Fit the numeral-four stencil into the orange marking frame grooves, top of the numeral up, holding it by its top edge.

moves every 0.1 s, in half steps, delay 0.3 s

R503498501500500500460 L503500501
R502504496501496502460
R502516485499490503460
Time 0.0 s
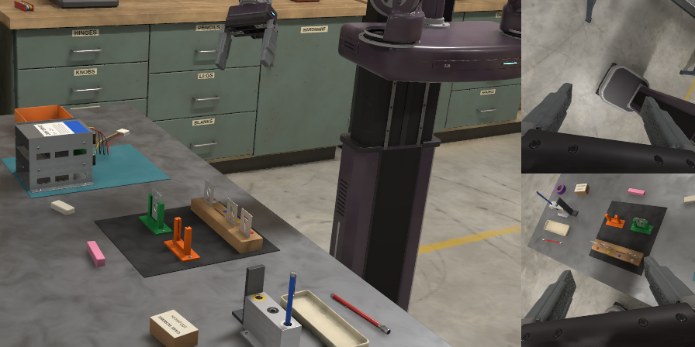C522 R500614675489574434414526543094e533507708 L661619636470595492430484570094e671514688

R502530470500482504475 L501498502
R503544460500474507500
R503552453501468509500
R503556448502464511500
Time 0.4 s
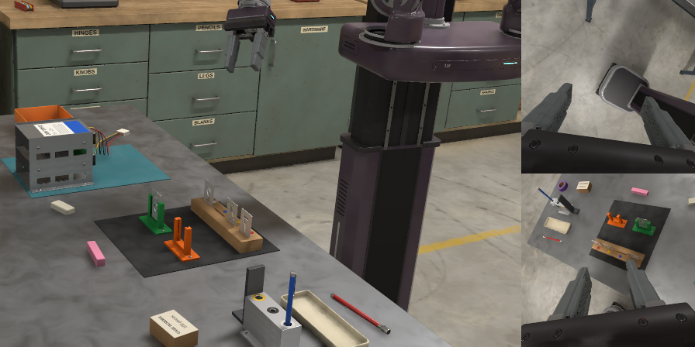C522 R500617672492574433410524537030e529510706 L662619636470595492430484570094e671514688

R502558444500462512500 L503500501
R505560445500464512500
R506558446500464512500
R503558446500464512500
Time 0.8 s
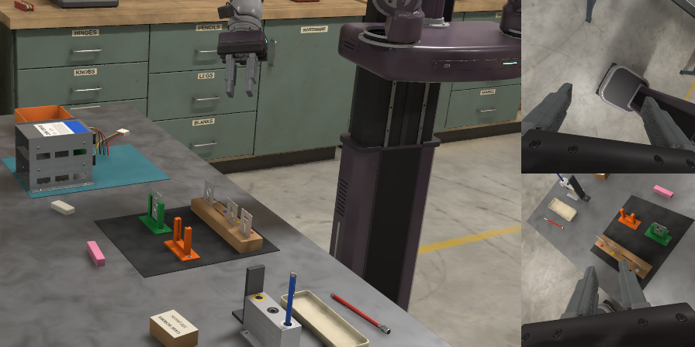C522 R500629661505575434402518513030e518520699 L661619636470595492430484570094e671514688

R502558447500464512500
R502560447500464512500
R503560446500464512500
R503560446502464511500
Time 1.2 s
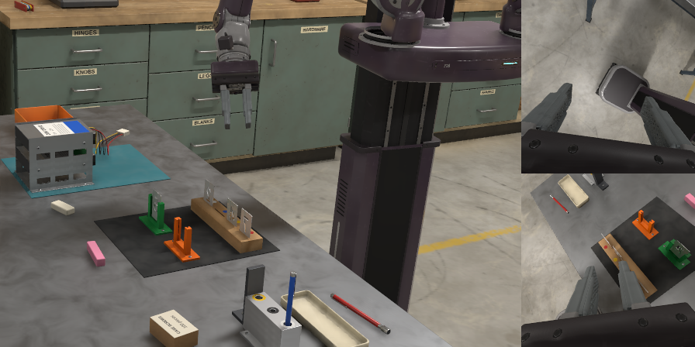C522 R501642650516576437401510487030e510532689 L661619636470595492430484570094e671514688

R502556451502466511500
R501550457500470512500
R500538467499476510500
R501526478500484507500
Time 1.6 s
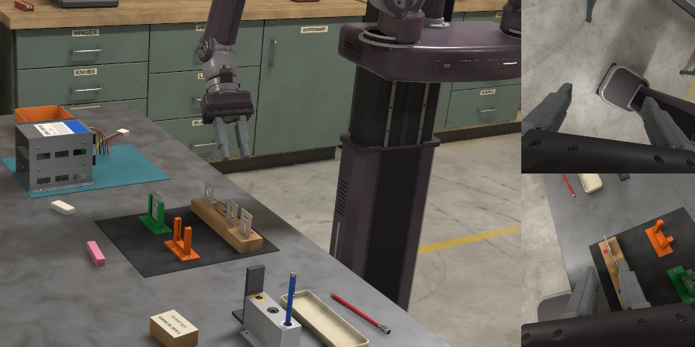C522 R501655639527578443408504462030e506544678 L661619636470595492430484570094e671514688

R501514487500490504500
hold
hold
hold
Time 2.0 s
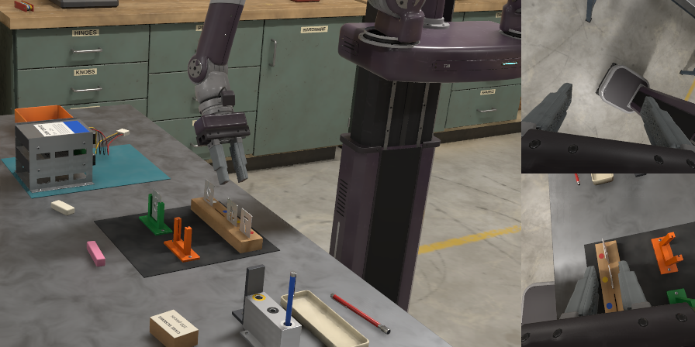C522 R501662633531579447414500450030e506550672 L661619636470595492430484570094e671514688

hold
hold
R500496504
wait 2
R503500501
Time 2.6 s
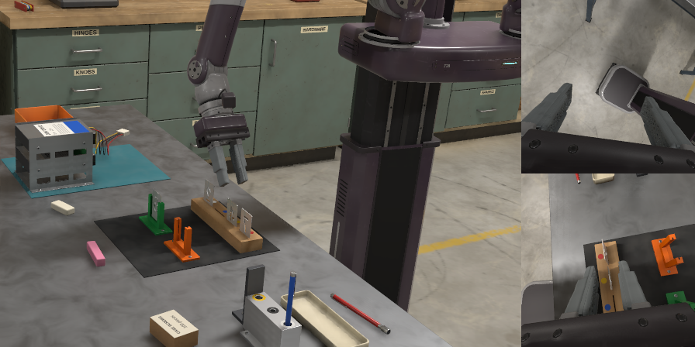C522 R501662633530579447414500450030e506550672 L661619636470595492430484570094e671514688

R502514503
R502528503503500501500
R503540505506500501500
R503544505505500504500
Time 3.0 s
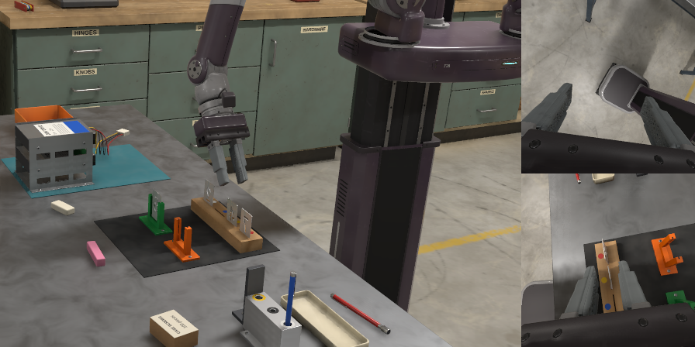C522 R501663633530579447414500450030e505551672 L661619636470595492430484570094e671514688

R502538506505500504500
R502526506
R503512505
hold
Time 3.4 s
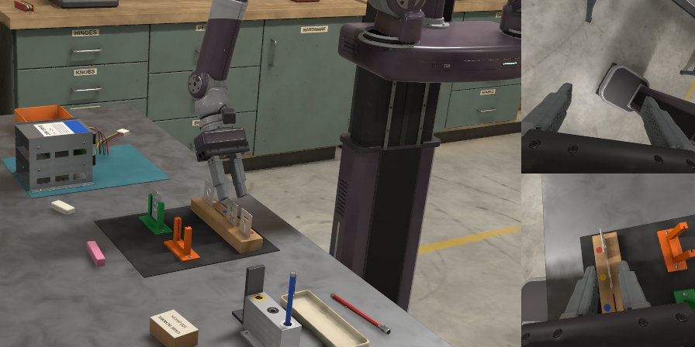C522 R501672634529582450414500449030e504558671 L661619636470595492430484570094e671514688

R501498502501500502500
hold
hold
R501498502500500500470
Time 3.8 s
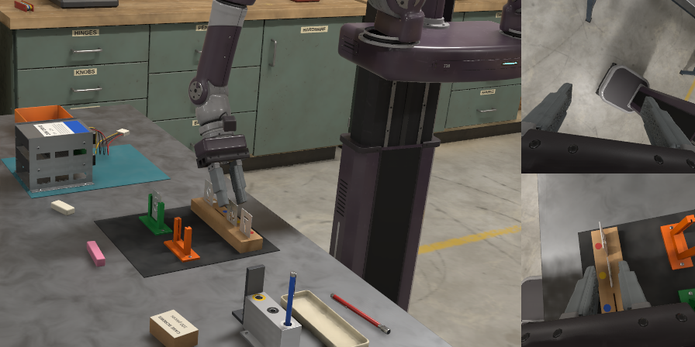C522 R501673634529582451414500449030e504559670 L661619636470595492430484570094e671514688

hold
hold
hold
R501494502
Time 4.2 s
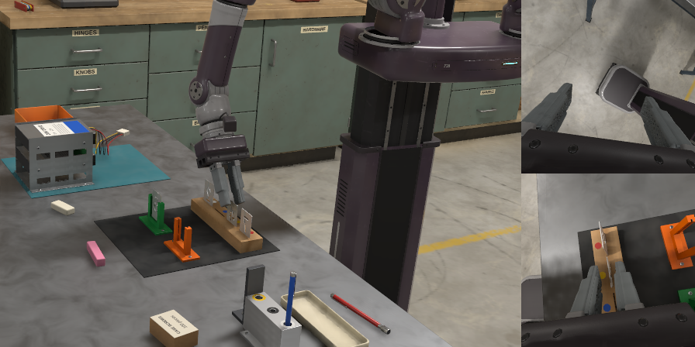C522 R501674634529582451414500449000e504559670 L661619636470595492430484570094e671514688

R501480502
R501460502
R499440498
R493428493
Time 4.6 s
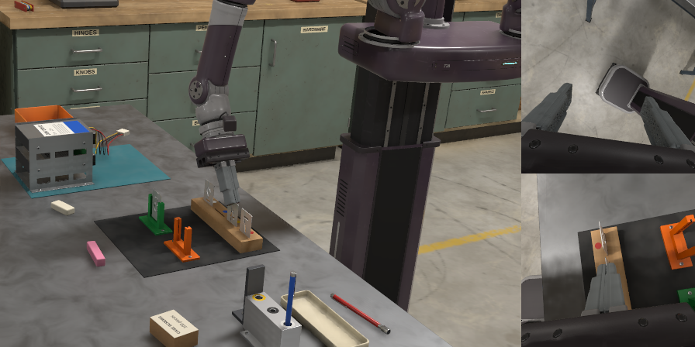C522 R501672634529582451414500449000e505558670 L661619636470595492430484570094e671514688

R478432476
R462446458
R444466438
R433486429
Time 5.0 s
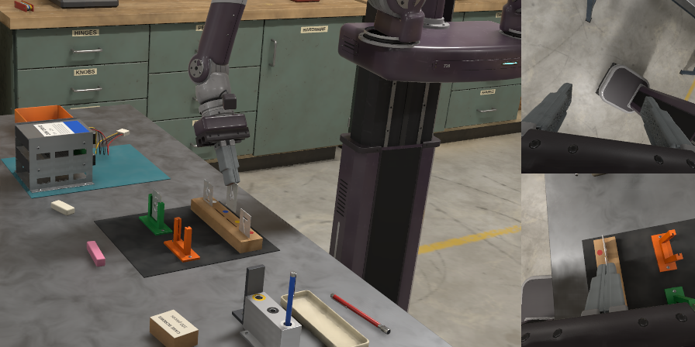C522 R499659632528583451414500450000e507547670 L662619636470595492430484570094e671514688

R434496430497500499500
R443498439497500499500
R457504454
R473510472
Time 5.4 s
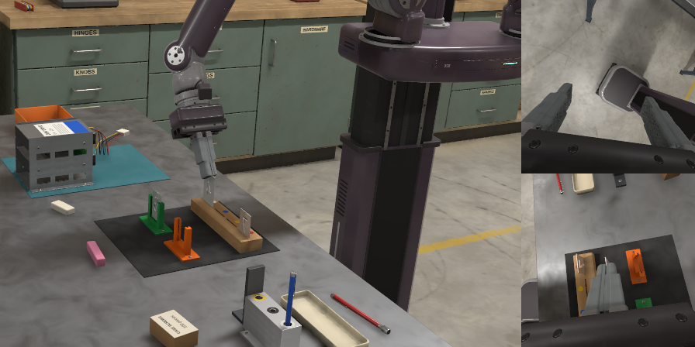C522 R486655618530582452414501449000e507552665 L661619636470595492430484570094e671514688

R487514487
R496514498
R501514502
R501510502
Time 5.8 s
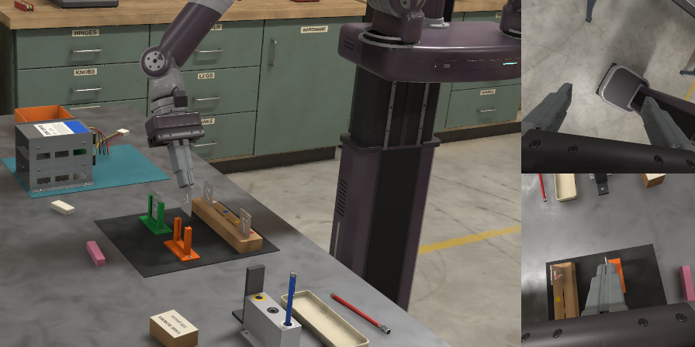C522 R479657611530582452414501449000e506560662 L662619636470595492430484570094e671514688

R501504502
hold
hold
R500502504
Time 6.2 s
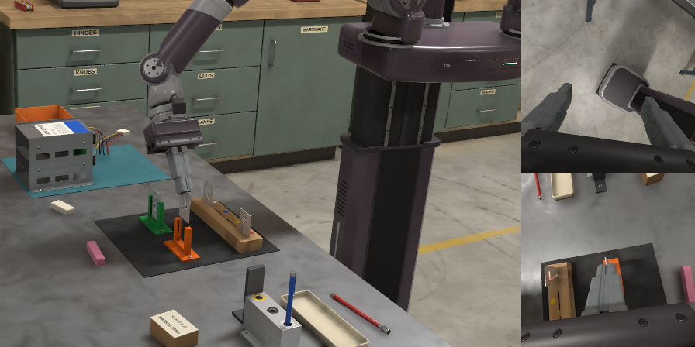C522 R479660611529582451414501449000e505563662 L661619636470595492430484570094e671514688

R500506504
R500508504
R501506502
R501506502
R501506502
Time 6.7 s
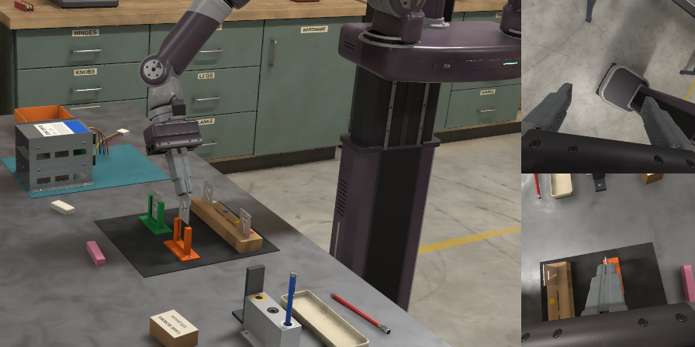C522 R478661611529582451414501449000e505564662 L661619636470595492430484570094e671514688

hold
hold
hold
R502508503
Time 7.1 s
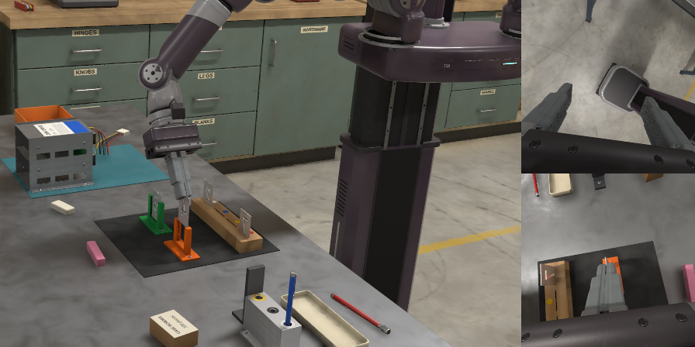C522 R478663612529582451414501449000e505566662 L661619636470595492430484570094e671514688

R504520502
R503530501502500499500
R501534502
R502532503
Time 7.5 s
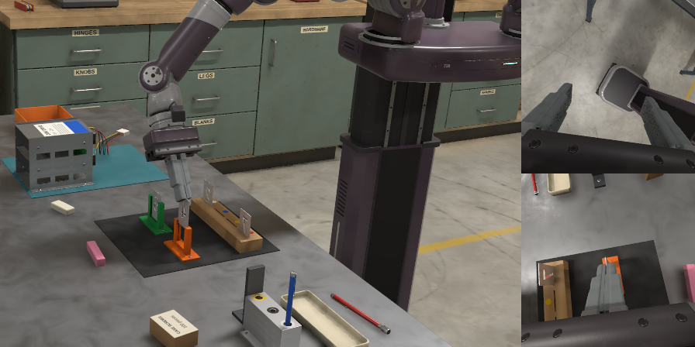C522 R478665612529582451414500449000e505567662 L662619636470595492430484570094e671514688

R502524503
R502516503
R502510503
R503504501
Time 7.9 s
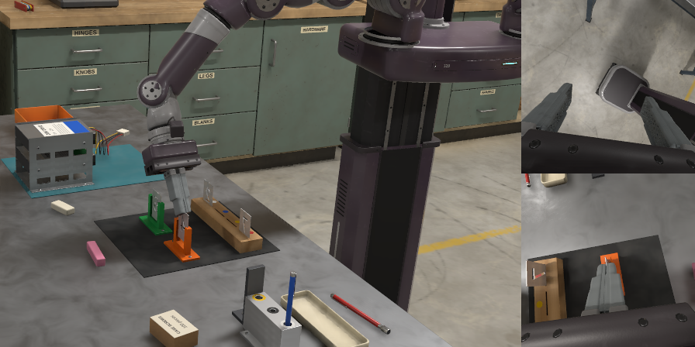C522 R478672611530582452414501449000e505574662 L661619636470595492430484570094e671514688

hold
hold
hold
R502502503500498500540
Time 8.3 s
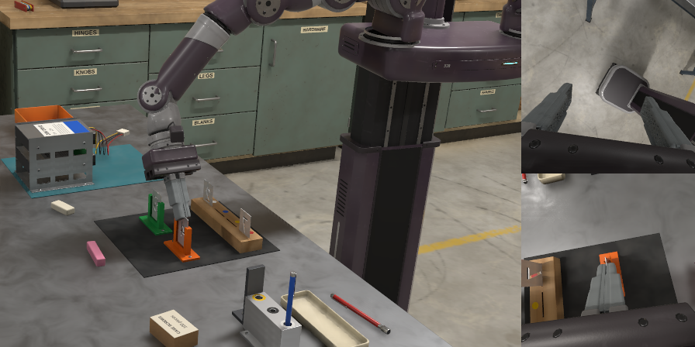C522 R478673611530582452414501449000e505576662 L662619636470595492430484570094e671514688

R502502503500498500540
R501500502498500501540
R500496500498502501520
hold
R504496502
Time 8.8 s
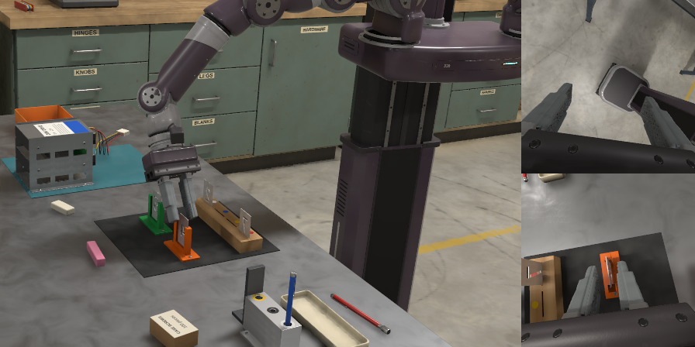C522 R478674612530582452414501448051e505577662 L661619636470595492430484570094e671514688

R504488502
R502474503
R502458503
R503446505
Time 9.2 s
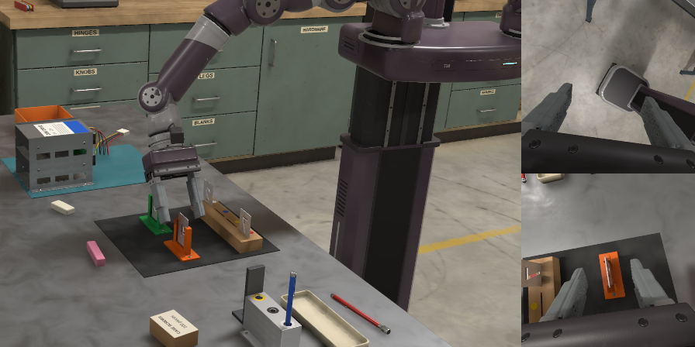C522 R479673611529582451414501449060e505575662 L662619636470595492430484570094e671514688

R511436510
R522430519
R529434524
R532440527
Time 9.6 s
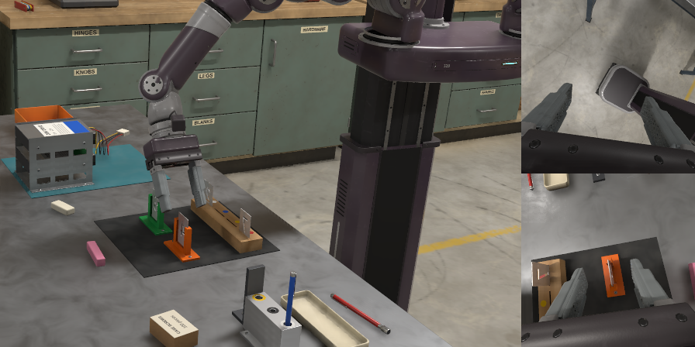C522 R479665612529582451414501449060e505564662 L661619636470595492430484570094e671514688

R527452523
R521466518
R514480510
R506490506
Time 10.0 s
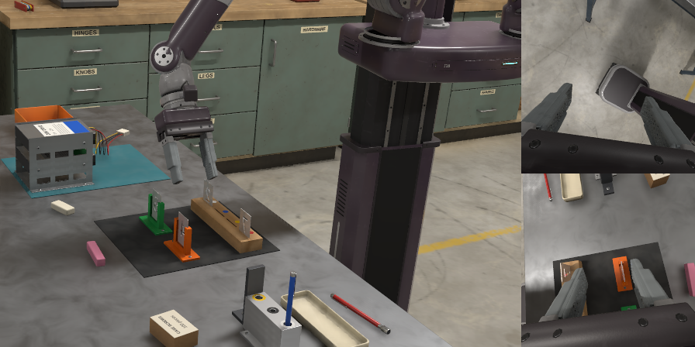C522 R484652616529582451414500450060e508549664 L662619636470595492430484570094e671514688

hold
hold
hold
hold
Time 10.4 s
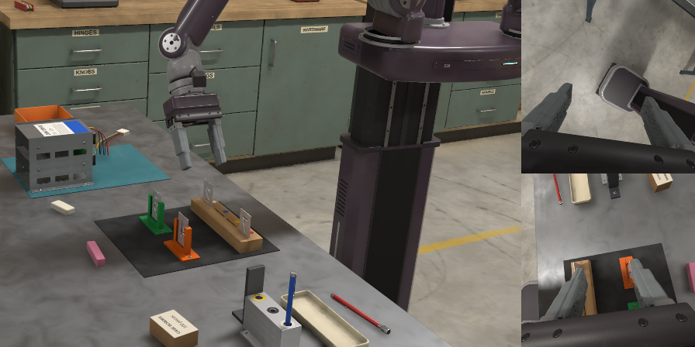C522 R486648618529582451414501449060e509546665 L661619636470595492430484570094e671514688

hold
hold
hold
hold
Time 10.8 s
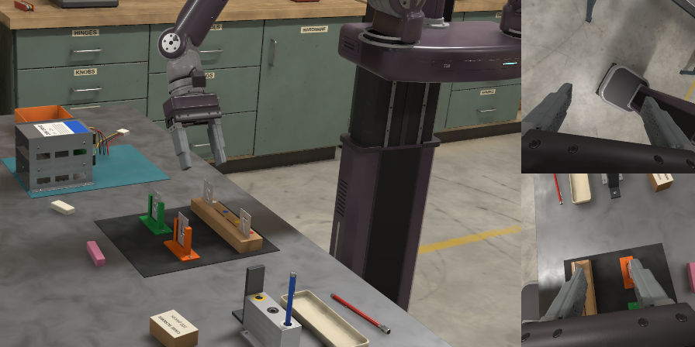C522 R486648618529582451414501449060e509546665 L661619636470595492430484570094e671514688

hold
hold
hold
hold
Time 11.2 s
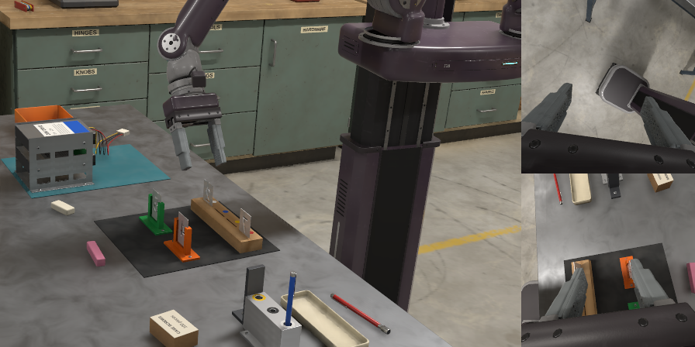C522 R486648618529582451414501449060e509546665 L661619636470595492430484570094e671514688

done
